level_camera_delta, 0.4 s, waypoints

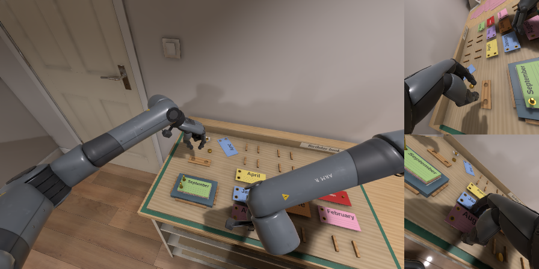R 157 573 223, -1 100 -1, 25 1 97, 54, tips 17 12 123, 27 82 125, 6 82 124, -13 40 60. L -27 502 470, 0 100 0, -97 0 -25, 7, tips 17 -29 123, 25 -63 125, 6 -44 75, -13 -40 67. Base. Camera 624, 0 68 73, 100 0 0

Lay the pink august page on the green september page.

R457465530500500500485t501511499i500493500m500495499r500501498 L500500500500500500501t500501500i500500500m500499499r500500500 B500500500
